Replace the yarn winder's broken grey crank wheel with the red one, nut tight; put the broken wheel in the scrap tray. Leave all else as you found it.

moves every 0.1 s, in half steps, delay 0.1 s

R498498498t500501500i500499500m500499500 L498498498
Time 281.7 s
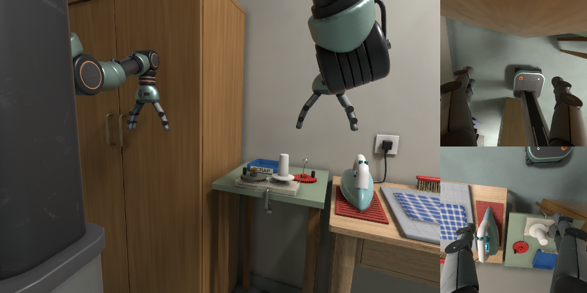C510 R578516426500600500404500529126t500425646i512574647m488574647e553483355 L435524476500600500596500471126t500575645i512426647m488426647e412486403

R499502492500510500500t500509500i500491500m500491500 L495504491
R500508484500526498500t500512500i500488500m500488500 L489514477
R502516469501552496500t500511500i500489500m500489500 L478530455
R504524455503580495500t500508499i500490499m500490499 L466544432500498500500
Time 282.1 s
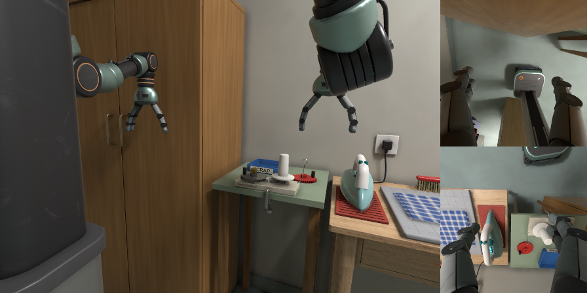C510 R578518423502600500412501548109t500436646i512562647m488562647e554484351 L432527472500600500596500471126t500575645i512426647m488426647e410489398

R501528445505596495500t500507500i500489500m500489500 L460548415
R498530442505602495500t500506500i500489500m500489500 L457546407
R494526444506600497500t500506500i500488500m500488500 L459538409
R492526445506602497500t500507500i500489500m500489500 L461534406500500500500
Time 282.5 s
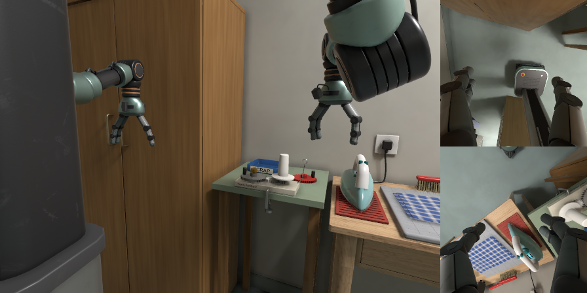C510 R578524412505600501465501594089t500444646i512550647m488550647e556486336 L424537453500600500596500472126t500575645i512426647m488426647e401496379

R491522447506600497500t500508500i500489500m500489500 L463526408
R486520445506598499500t500508500i500488500m500488500 L467518408
R482518446508598501500t500508500i500488500m500488500 L473510423500502500500
R478516444508600501500t500509500i500488500m500488500 L480504444
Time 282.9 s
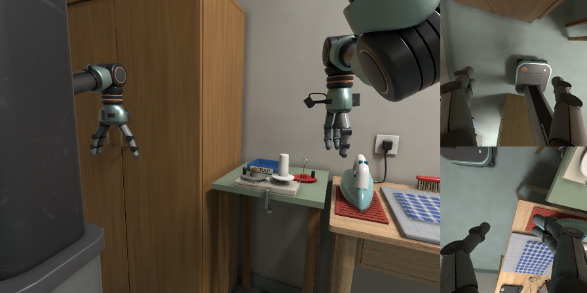C510 R575529401508600502536496593066t500453646i512536647m488536647e558485322 L417541435500600501596500472126t500575645i512426647m488426647e392498360

R475512447506596501500t500509500i500494500m500494500 L490500471
R471512448506596503500t500510500i500495500m500495500
R469510448506596503500t500512500i500495500m500495500
R465508448507594505500t500512500
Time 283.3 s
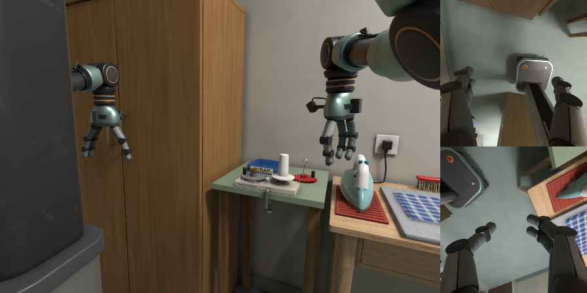C510 R571532391508600502583493555050t500463646i512529647m488529647e559482313 L416542431500600501596500471126t500575645i512426647m488426647e390497357

R460506447505594505500t500505499i500494499m500494499
R456504443503596506500t500516495i500486496m500486496
R456502445503592508500t500502500i500501500m500501500
R454500448501590508500i500504501m500504501
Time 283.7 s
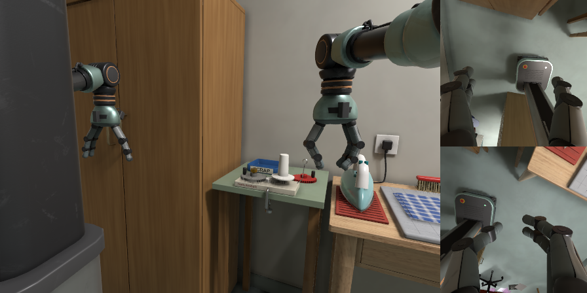C510 R561533378504600501598496482024t500478643i512519645m488519645e562475299 L416541431500600500596500471126t500575645i512426647m488426647e391497357

R460500457499574506500i500507502
R472498472499550506500
R484498484501526504500m500501500
hold
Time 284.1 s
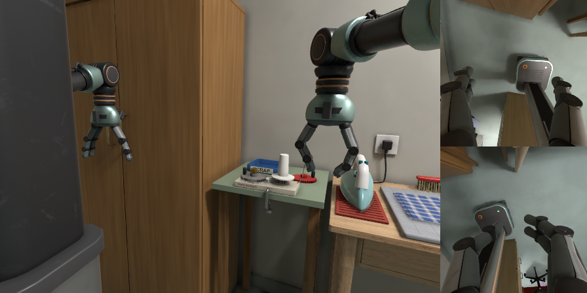C510 R555534372500600500584500446036t500473646i512526647m488526647e563471294 L416541431500600500596500471126t500575645i512426647m488426647e391497357

R498498498500502500500
hold
hold
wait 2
R497498496 L497498496
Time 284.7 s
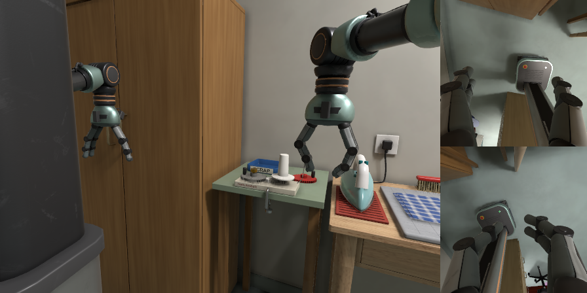C510 R555534372500600500583500445036t500473646i512526647m488526647e563470293 L416541431500600500596500471126t500575645i512426647m488426647e391497357

hold
hold
hold
B501500501
B505498508
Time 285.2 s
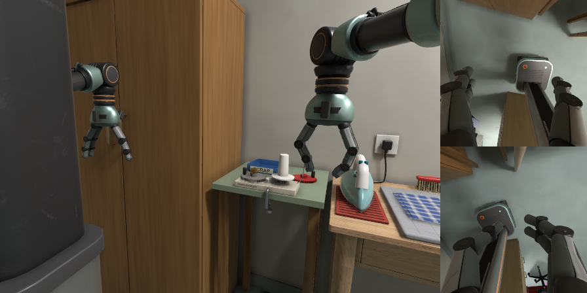C510 R554533372500600500583500445036t500473646i512526647m488526647e564470293 L416541431500600500596500471126t500575645i512426647m488426647e390497357

B513495520
R500498502 B523493533
B533491545
L503502510498500500500 B540489556
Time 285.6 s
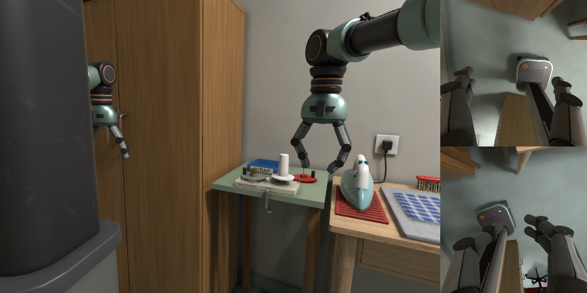C510 R555533383500600501587500451036t500473646i512526647m488526647e571470310 L412541433500600501598500478126t500575645i512426647m488426647e393497359

B546487566
L499502504 B549486571
B553485576
B553485577
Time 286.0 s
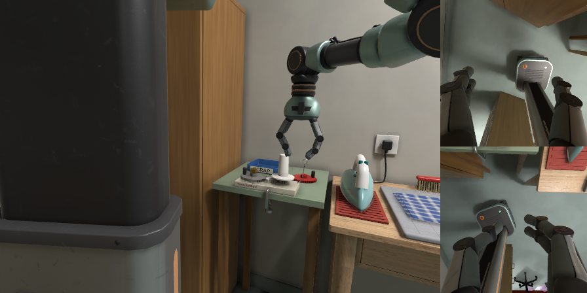C510 R553533422500600500595500469036t500473646i512526647m488526647e584470354 L403541442500600500600500498126t500575645i512426647m488426647e399497365

B553486576
B551487574
B546488566
B541488560
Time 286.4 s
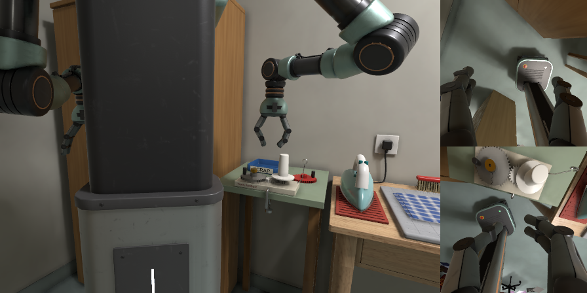C510 R541534461500600500600500490036t500473646i512526647m488526647e586470401 L391542449500600500598500520126t500575645i512426647m488426647e403497372

B535490550
B525493536
B517495524
B506497510
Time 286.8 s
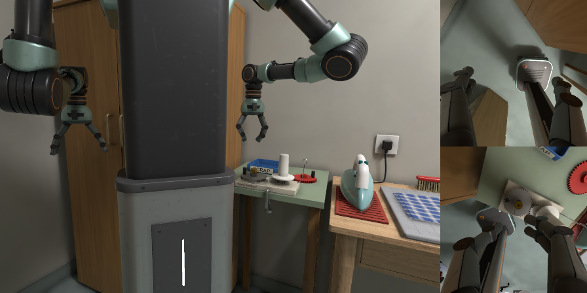C510 R530534483500600500600500503036t500473646i512526647m488526647e584470423 L383542452500600500595500532126t500575645i512426647m488426647e405497376

hold
hold
hold
hold
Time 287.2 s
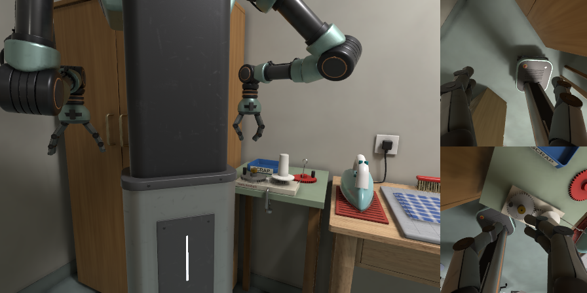C510 R529533484500600500600500505036t500473646i512526647m488526647e583470427 L382541450500600500594500534126t500575645i512426647m488426647e405497376

hold
R517502494
R532508483
R530540484
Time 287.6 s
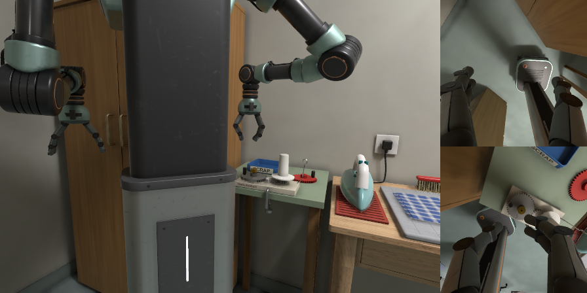C510 R531534484500600500600500505036t500473646i512526647m488526647e589463429 L382542451500600500594500533126t500575645i512426647m488426647e405497377

R521576489 L501498494
R509596493
R501598496
R497586496
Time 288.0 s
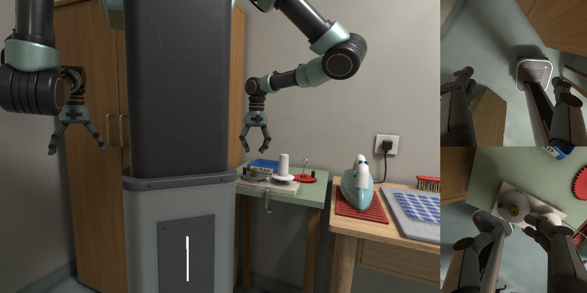C510 R535550483500600500600500504036t500473646i512526647m488526647e577475418 L382541451500600500594500533126t500575645i512426647m488426647e405497376

R498568498
R500546498
R502526498
R502512498
